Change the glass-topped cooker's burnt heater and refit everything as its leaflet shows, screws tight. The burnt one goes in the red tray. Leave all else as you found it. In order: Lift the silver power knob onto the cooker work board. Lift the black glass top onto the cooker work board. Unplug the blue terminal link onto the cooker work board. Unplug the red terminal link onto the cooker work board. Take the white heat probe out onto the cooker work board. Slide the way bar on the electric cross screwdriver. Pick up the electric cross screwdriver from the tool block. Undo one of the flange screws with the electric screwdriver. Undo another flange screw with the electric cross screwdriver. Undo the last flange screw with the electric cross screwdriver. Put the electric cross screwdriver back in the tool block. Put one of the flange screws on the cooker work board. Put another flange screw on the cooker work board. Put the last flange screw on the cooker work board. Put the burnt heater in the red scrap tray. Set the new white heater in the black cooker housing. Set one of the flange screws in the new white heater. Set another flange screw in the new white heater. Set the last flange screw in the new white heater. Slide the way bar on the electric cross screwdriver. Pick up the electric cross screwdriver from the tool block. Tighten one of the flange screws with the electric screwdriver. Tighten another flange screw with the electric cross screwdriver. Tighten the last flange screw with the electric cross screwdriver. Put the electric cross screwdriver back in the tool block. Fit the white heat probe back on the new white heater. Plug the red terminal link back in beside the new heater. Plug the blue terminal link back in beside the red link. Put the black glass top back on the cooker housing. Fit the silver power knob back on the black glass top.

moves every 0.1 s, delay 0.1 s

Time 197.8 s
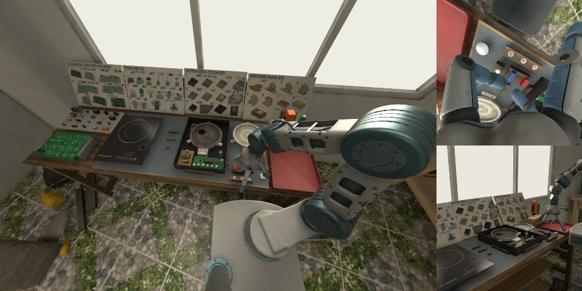C555 R536663332502600506408499539019t500481627i624500638m500519627r376500638e569550286 E503555

R461479528
R460482527
R462484525
R470488520
R479492514
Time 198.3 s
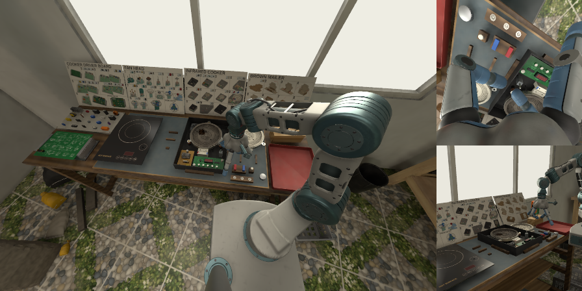C555 R517652346502600506408500539019t500481627i624500638m500519627r376500638e561552297 E503555

R490496507
R497498503
hold
hold
hold
Rt500498504i499500501m500502504r501500501
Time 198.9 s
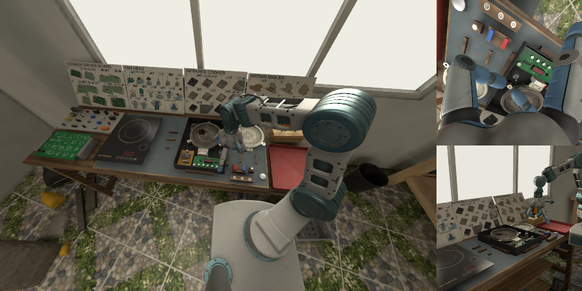C555 R513651349502600506408500539019t500481627i624500638m500519627r376500638e558553300 E503555

Rt500484520i492500507m500516520r508500507
Rt500460531i481500514m500544532r519500514
Rt500437524i474500516m500562526r526500516
Rt500445510i477500513m500555512r523500513
hold
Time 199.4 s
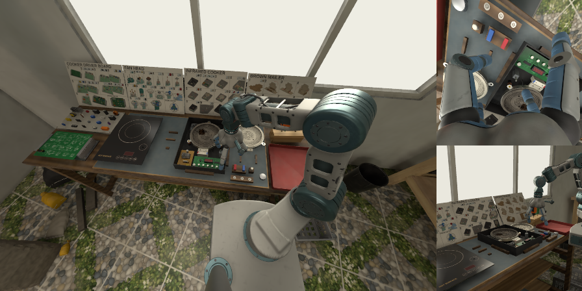C555 R513651349502600506408500539117t500430660i604500653m500566660r396500653e558553300 E503555

Rt500486498m500519497
hold
hold
R494501508500501500500t500512499i487500500m500489499r513500500e494506505
R487502517t500512500m500488500
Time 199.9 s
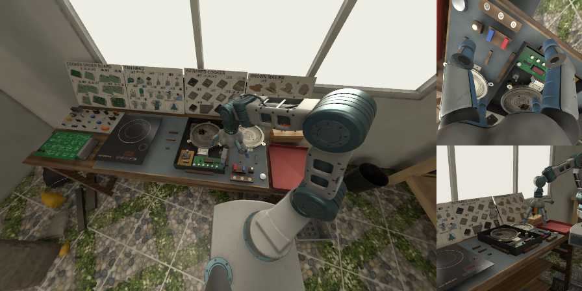C555 R513651349502600506408500539160t500407658i594500658m500593658r406500658e557553300 E503555

R480502527499501501500t500510499i489500499m500489499r511500499
R475503534498502501500t500511499i490500499m500490499r510500499
R472504538t500511500i489500500m500489500r511500500
R470504538499502501500t500507500i493500500m500494500r507500500
R470503539499502501500t500502500m500496500r504500500
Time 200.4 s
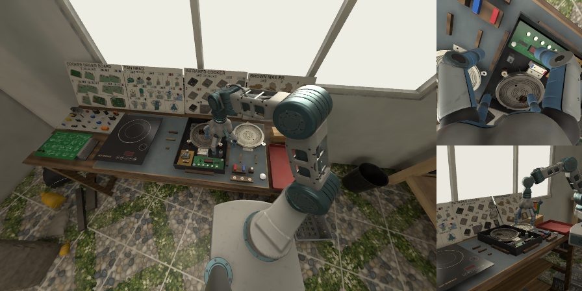C555 R501652365502600503409500542127t500427657i574500657m500574657r426500657e547559313 E503555

R471503540499502501500t500504500i496500500m500496500r504500500
R470504540499502501500t500502500i497500500m500497500r503500500
R471506538t500502500i497500500m500497500r503500500
R475513535500501501500t500502500i497500500m500497500r503500500
R480519529500501502500
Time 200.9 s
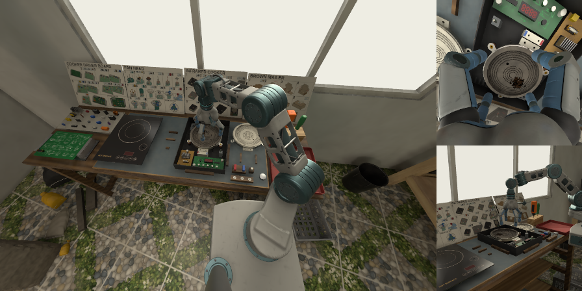C555 R485655386501600500411501545120t500431657i570500657m500570657r430500657e532570331 E503555

R488521519t500502500i497500500m500497500r503500500e488520517
R495519510t500499500i499500500m500500501r501500500e494514509
R499511503t500499500m500501500e498506503
Rm500501500r499500500e500501500
hold
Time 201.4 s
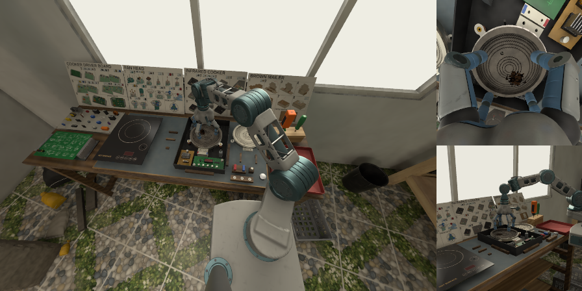C555 R481663393500600500411500545117t500432657i568500657m500568658r432500657e525578340 E503555

hold
hold
R500508500
R500516500
R500519500500501499500
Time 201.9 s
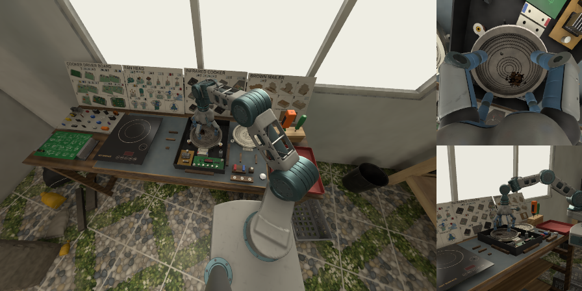C555 R481665393499600500411500545118t500432657i568500657m500568658r432500657e525578340 E503555

R500518499
R500516499
R500512500t500494500i506500500m500506500r494500500
R500507500t500482500i518500500m500518500r482500500
R500502500t500483500i518500500
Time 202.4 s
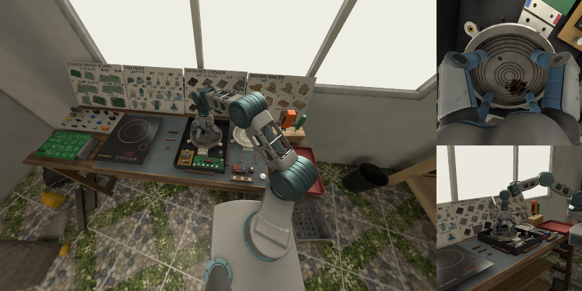C555 R481674393500600500411500546124t500428658i571500658m500571658r429500658e524582341 E503555

hold
Rt500489498i511500498m500512498r488500498
Rt500487497i513500497m500514497r486500497
Rt500486497i515500497m500517496r485500497
Rt500484496i517500496m500519495r483500496
Rt500482495i519500495m500521494r481500495
Rt500481494i521500494m500523493r479500494
Rt500479492i523500492m500525491r477500492
Rt500477491i524500491m500527490r475500491
Rt500476490i526500490m500529489r473500490
Rt500474490i528500489m500531488r472500489
Rt500473490i530500489m500533487r470500488
